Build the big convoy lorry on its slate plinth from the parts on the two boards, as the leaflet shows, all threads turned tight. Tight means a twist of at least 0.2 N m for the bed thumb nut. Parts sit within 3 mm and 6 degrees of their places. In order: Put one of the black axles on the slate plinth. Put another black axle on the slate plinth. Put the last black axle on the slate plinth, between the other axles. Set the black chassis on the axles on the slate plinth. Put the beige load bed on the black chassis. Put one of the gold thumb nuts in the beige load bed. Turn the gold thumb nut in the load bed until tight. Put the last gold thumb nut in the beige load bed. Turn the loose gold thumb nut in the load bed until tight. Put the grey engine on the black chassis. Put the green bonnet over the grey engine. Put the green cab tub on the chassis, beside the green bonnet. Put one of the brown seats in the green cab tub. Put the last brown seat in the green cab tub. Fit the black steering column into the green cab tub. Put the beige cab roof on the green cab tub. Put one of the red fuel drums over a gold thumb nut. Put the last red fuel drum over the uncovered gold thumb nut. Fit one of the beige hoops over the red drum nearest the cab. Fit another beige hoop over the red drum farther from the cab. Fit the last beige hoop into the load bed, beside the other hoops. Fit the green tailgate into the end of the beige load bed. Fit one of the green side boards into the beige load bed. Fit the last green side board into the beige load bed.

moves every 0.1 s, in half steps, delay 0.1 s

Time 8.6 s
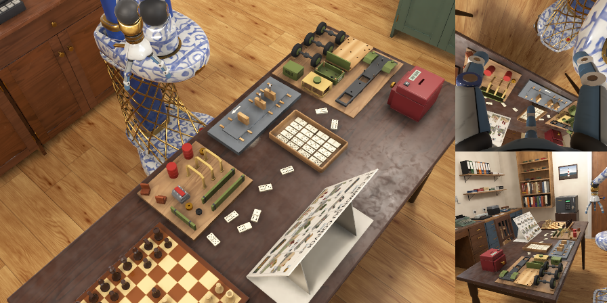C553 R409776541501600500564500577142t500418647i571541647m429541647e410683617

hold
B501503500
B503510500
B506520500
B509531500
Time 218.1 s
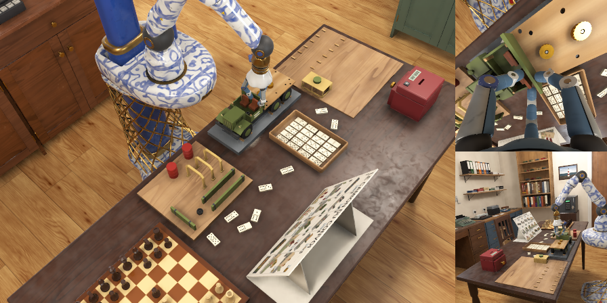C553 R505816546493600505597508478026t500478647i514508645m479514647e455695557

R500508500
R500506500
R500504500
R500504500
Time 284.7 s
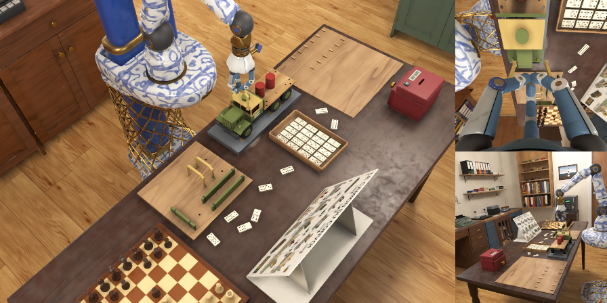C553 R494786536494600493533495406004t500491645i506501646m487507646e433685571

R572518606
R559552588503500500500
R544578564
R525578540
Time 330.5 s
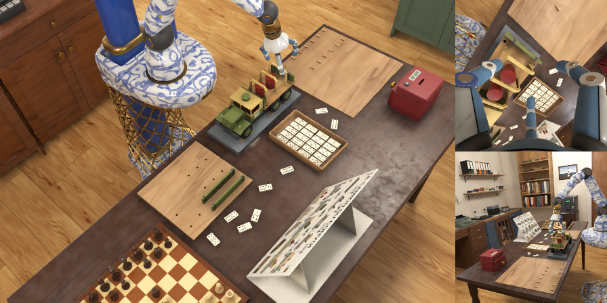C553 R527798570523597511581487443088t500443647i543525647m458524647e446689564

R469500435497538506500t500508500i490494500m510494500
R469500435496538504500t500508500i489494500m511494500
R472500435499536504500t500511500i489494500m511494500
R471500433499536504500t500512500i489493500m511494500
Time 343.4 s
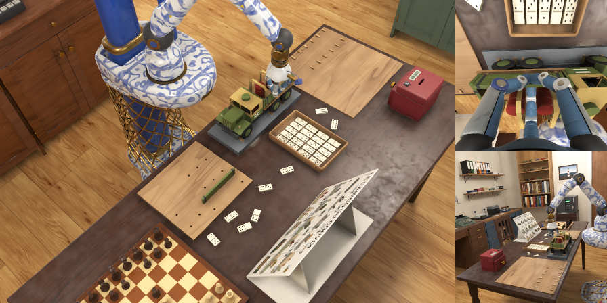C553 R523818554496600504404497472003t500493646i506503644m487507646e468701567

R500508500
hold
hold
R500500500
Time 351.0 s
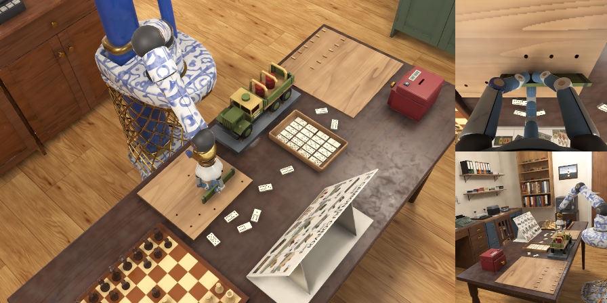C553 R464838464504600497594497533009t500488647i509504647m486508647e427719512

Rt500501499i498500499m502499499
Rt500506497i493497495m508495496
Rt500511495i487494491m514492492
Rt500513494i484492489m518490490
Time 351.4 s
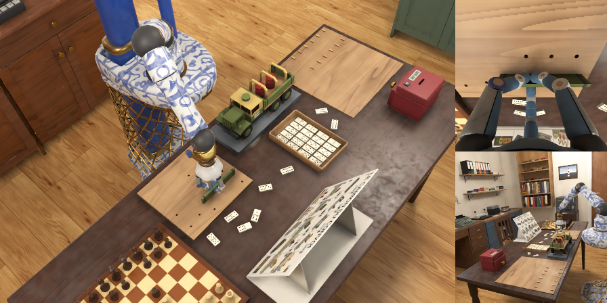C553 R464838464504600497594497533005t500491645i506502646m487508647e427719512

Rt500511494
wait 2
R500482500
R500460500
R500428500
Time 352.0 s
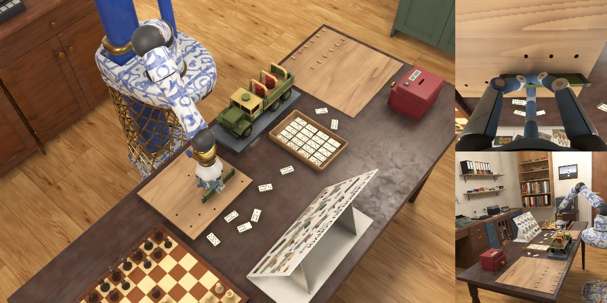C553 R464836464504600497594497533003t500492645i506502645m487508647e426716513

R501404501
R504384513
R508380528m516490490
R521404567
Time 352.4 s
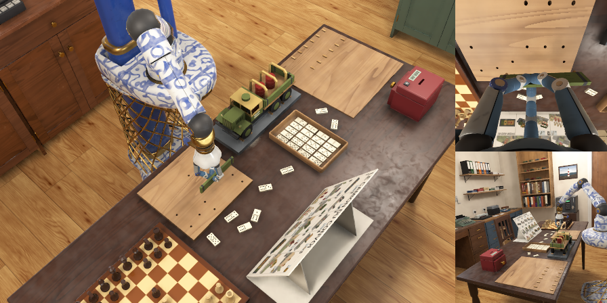C553 R465815465504600497594497533003t500492645i506502645m487508647e423704524

R533438602
R539462625
R542472630
R542476633
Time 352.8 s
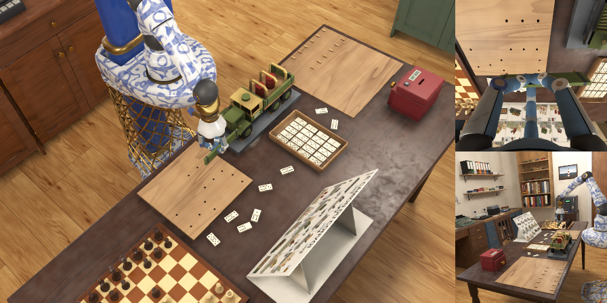C553 R471802487504600496594498533003t500492645i506502645m487508646e425692542

R542478633
R542478633
R543478632
R543480632
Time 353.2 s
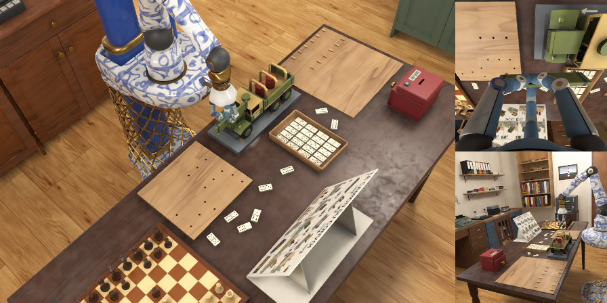C553 R480797514504600496594498533003t500492645i506502645m487508646e427686561

R543482632503502500500
R543486632
R543490632
R542496633
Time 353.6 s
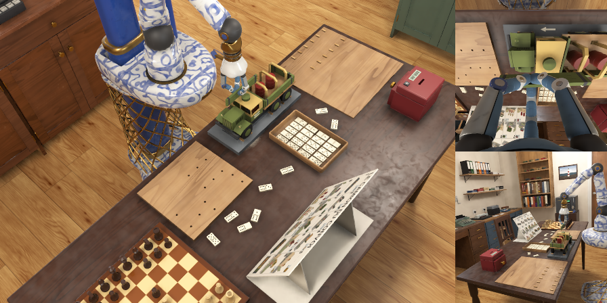C553 R488794539503600496595498532003t500492645i506502645m487508646e427684572

R543504632501500499500
R539530619
R533556599e551514438
R524562567504500499500e558518434
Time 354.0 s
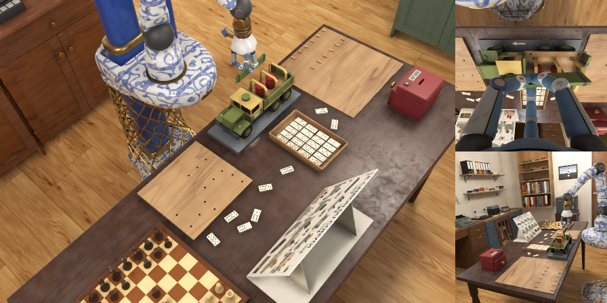C553 R497798568503600495595498532003t500492645i506502645m487508646e433685571

R514552537e548518452
R504532516
R500512506
hold
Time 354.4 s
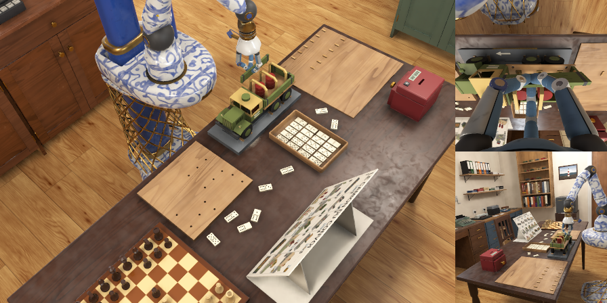C553 R499807574503600497595498532003t500492645i506502645m487508646e439688564

hold
hold
hold
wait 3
R503500500
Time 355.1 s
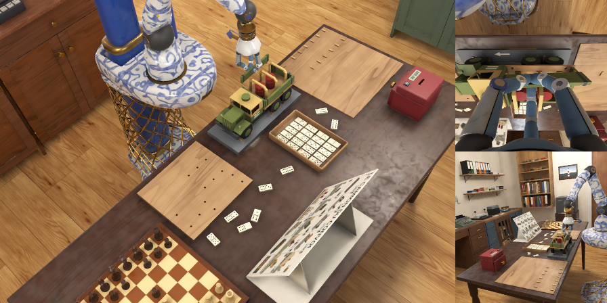C553 R499807575504600497595497532003t500492645i506502645m487508646e439687564

R504502499500502500500
R507504496500504497500
R509504494500504497500
R507502496499504499500
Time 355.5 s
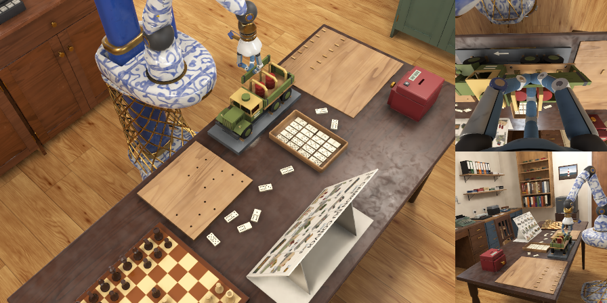C553 R500808574505600497595496530003t500492645i506502645m487508646e440688564

R507502496499504499500
R504502499
R501502499
R501504499
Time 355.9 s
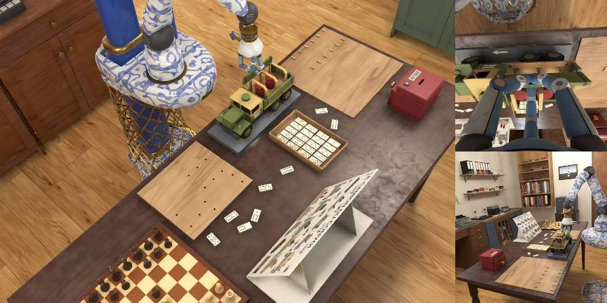C553 R501808573505600496596496528003t500492645i506502645m487508646e441688563

R499508499
R499510499
R499510499
R499510499
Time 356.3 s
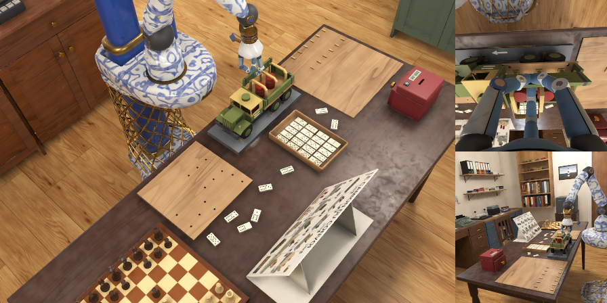C553 R501810573505600496596496528003t500492645i506502645m487508646e443689562

R499512499
R497512500
R500510500
R500510500
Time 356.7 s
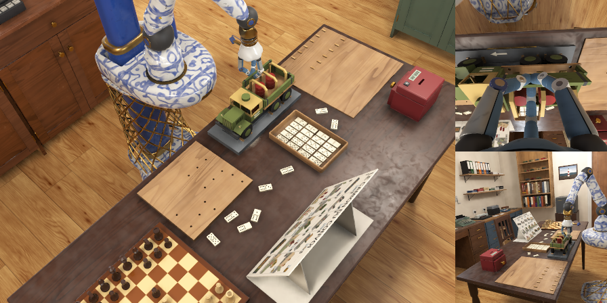C553 R501813573505600496596496528003t500492645i506502645m487508646e445690561

R501510501
R501510501
R501510501
R501510501
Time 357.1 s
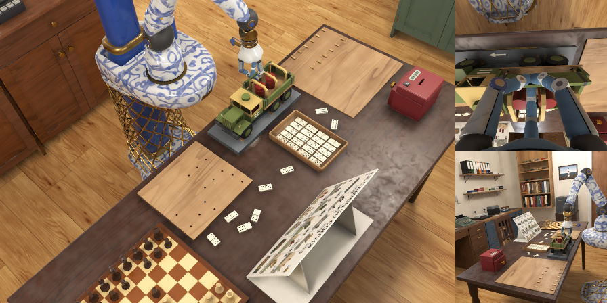C553 R501815573505600496596496528003t500492645i506502645m487508646e447691560

R500512500
R500510500
R499508501
R500506500
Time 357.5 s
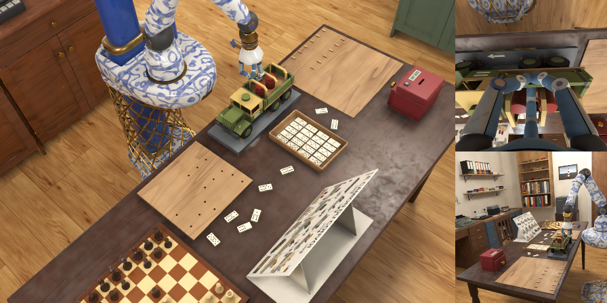C553 R501817573505600496596496528003t500492645i506502645m487507646e449692560

R500506500
R500508500
R500500500
hold
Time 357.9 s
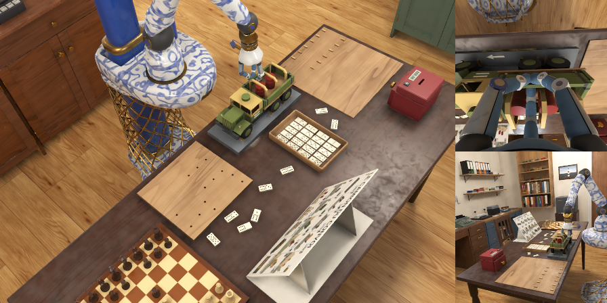C553 R501818573505600496596496528003t500492645i506502645m487507646e449692560

hold
hold
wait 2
R501494499
R503490500499500501500
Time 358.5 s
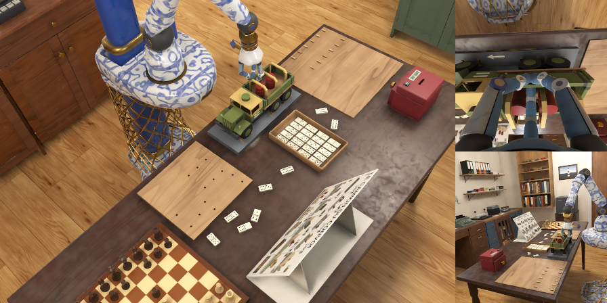C553 R501818573505600496596496528003t500492645i506501645m487507646e449692560

hold
R500498500
hold
hold
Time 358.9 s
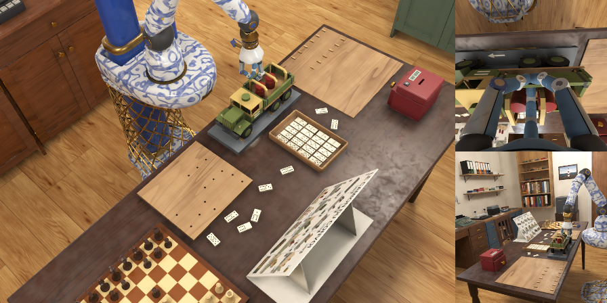C553 R502816573505600496596497528003t500492645i506501645m487507646e448691560

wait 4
R499500499501498499500
R499500499503498497500
R497500497504500496500
hold
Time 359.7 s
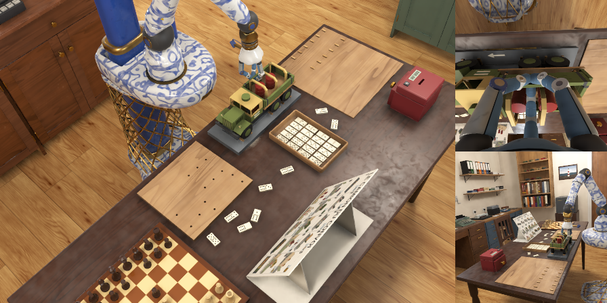C553 R501816573506600497596495529003t500492645i506501645m487507646e447691560

hold
R500502500
R500506500
R500508500
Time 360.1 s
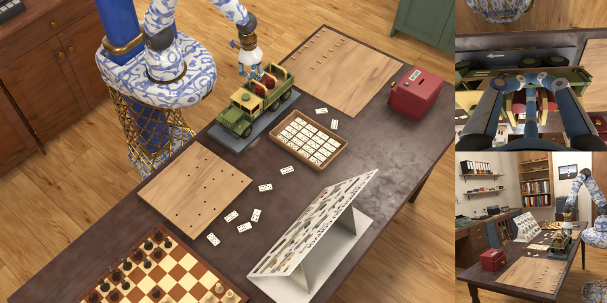C553 R501817573507600498596494528003t500492645i506501645m487507646e448691559

R500508500
R500506500
R500506500
R500508500
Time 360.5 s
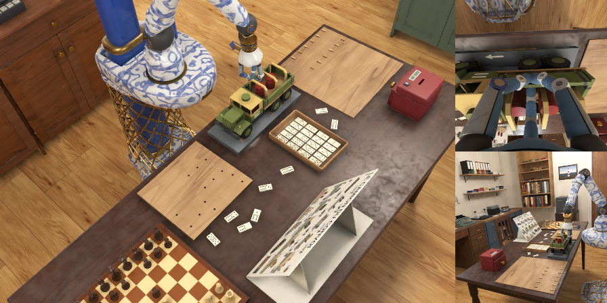C553 R501818573507600498596494528003t500492645i506501645m487507646e449692559

R500510500
R500508500
R500500500
hold
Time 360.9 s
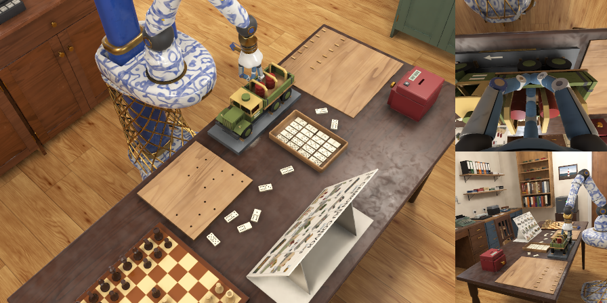C553 R501820573507600498596494528003t500492645i506501645m487507646e450692559

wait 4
Ri486494491m515491491
Rt500505497i493497496m508496496
Rt500499500i500500501m500500501
Ri501501500m499500500
Rt500499500i501501500m499501500
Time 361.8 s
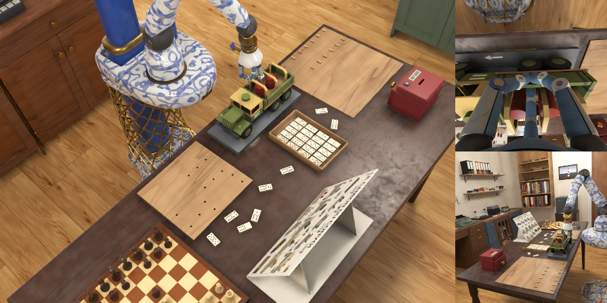C553 R501820573507600498596494528006t500490645i507502646m486508647e450692559

Rt500498500i502501499m499501499
Rt500497499i503502499m498501499
Rt500493500i508506500m495503499
Rt500494501i508506501m496503500
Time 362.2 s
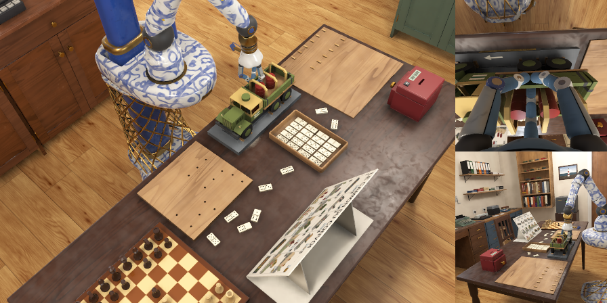C553 R501820573507600498596494528013t500487645i510504645m483509646e450693559

Rt500495502i506505502m498501501
Rt500497501m501499501
Rm503498501
Rm502499500
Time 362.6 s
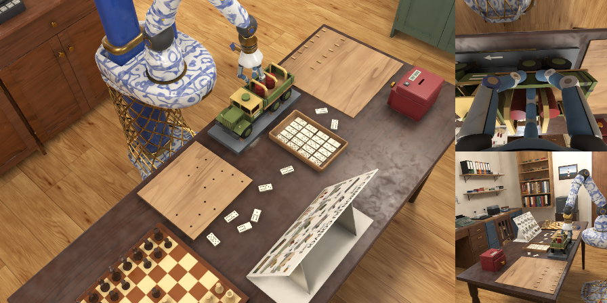C553 R501820573507600498596494528022t500482646i516509646m482510647e450693559

hold
hold
R499476499
R499452499
R499432499
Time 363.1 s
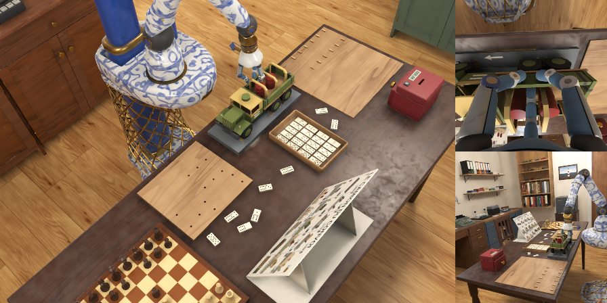C553 R501817573507600498596494528022t500481646i516509647m483510647e446690560

R497422503t500497500i503502500m498501500
R486416514500500500500t500491500i508505500m493504500
R467416527t500486500i512507500m488507500
R452420539499500501500t500484500i514508500m486508500
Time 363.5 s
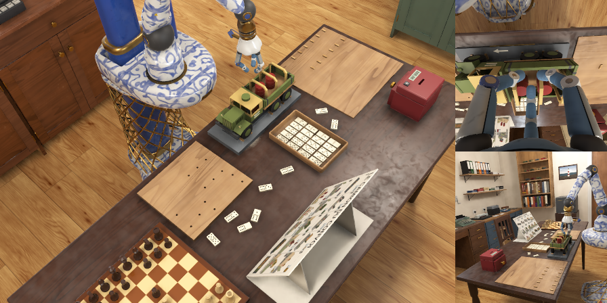C553 R499800575508600497596493528031t500476646i520512646m480512647e430684575

R446424548
R456438544
R470458530i503502500
R484480513
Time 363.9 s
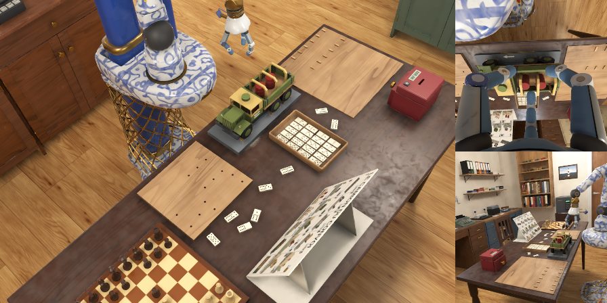C553 R489786583508600496596493529058t500462646i532518647m468518647e413686602

hold
hold
hold
hold
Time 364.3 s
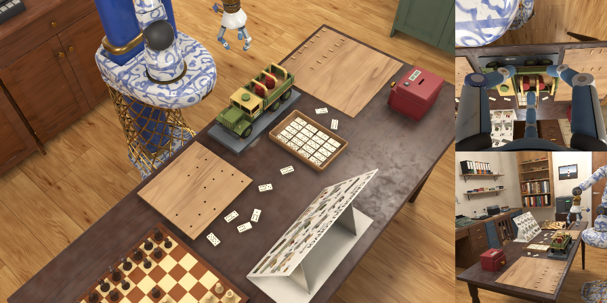C553 R488784584507600497596494529060t500462646i533519647m468519647e412687602

hold
hold
hold
hold
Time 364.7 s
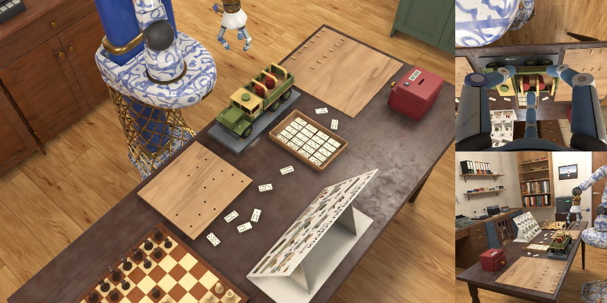C553 R488784584507600497596494529060t500462646i533519647m468519647e412686602

hold
hold
hold
hold
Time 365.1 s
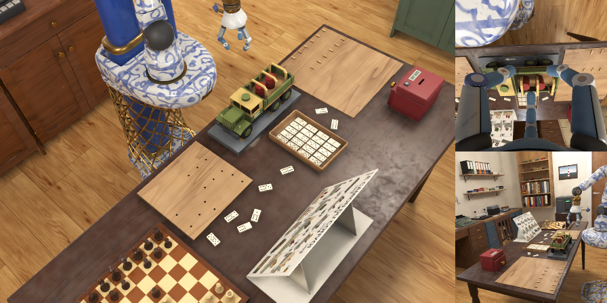C553 R488784584507600497596494529060t500462646i533519647m468519647e412686602

done
